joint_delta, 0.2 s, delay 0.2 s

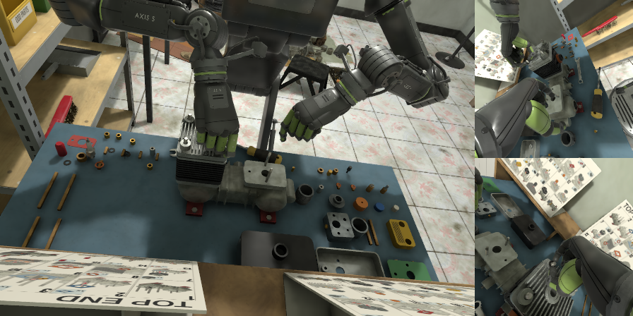R joints 65 46 -73 121 44 -73 54, 468 -114 204, 3 1 -100, 94 34 4, 4, tips 18 33 106, 19 60 108, 7 44 67, -10 41 60, -22 41 54. L joints 40 40 -46 124 67 -77 -8, 371 73 182, 0 0 -100, -31 95 0, 39, tips 15 -10 124, 15 -84 125, 7 -43 74, -10 -40 66, -21 -39 60. Torso joints 458. Base. Camera 892 -154 662, -66 13 -74, -1 98 18

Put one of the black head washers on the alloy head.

R500500500500500499500502t500498500i500502500m500500499r500500499l500500500 Lt500501501i500500500m500500499r500500499l500500500 B500500500
